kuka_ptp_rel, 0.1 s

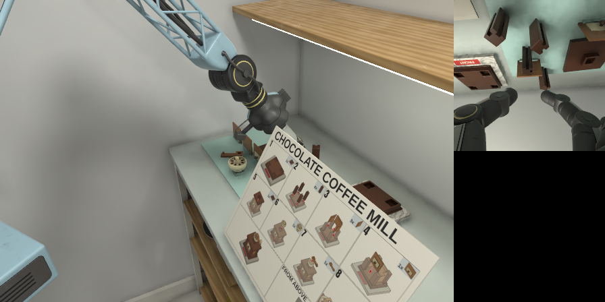R joints 10 33 -17 110 -3 2 -64, 760 -339 948, 47 -36 -81, 67 74 7, 37, tips 0 -31 176, 30 125 157, 0 29 178, -30 125 157. Torso joints 472. Base. Camera -17 -640 1438, 71 47 -52, 51 -85 -8

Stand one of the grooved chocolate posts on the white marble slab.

PTP_REL {A1 -0.61, A2 0.85, A3 -0.73, A4 -0.39, A5 0.25, A6 -0.32, A7 0.44}
GRIP(37.6)
